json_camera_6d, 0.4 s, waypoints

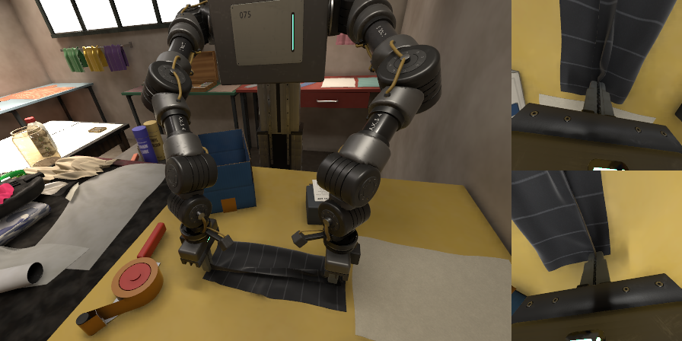R -127 249 630, 8 83 55, -28 55 -79, 2. L 186 254 576, 8 83 55, 28 -54 79, 3. Base. Camera 1366, -8 -84 -54
{"right": {"position": [-0.127, 0.249, 0.630], "rotation": [0.956, 0.098, -0.278, -0.285, 0.547, -0.787], "gripper": 0.002}, "left": {"position": [0.186, 0.254, 0.576], "rotation": [-0.956, -0.093, 0.277, 0.282, -0.544, 0.790], "gripper": 0.003}, "base": [0.000, 0.000, 0.000]}

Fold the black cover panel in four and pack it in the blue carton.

{"right": {"position": [-0.127, 0.250, 0.623], "rotation": [0.955, 0.098, -0.279, -0.286, 0.547, -0.787], "gripper": 0.056}, "left": {"position": [0.180, 0.264, 0.558], "rotation": [-0.957, -0.093, 0.276, 0.281, -0.544, 0.790], "gripper": 0.043}, "base": [0.000, 0.000, 0.000]}
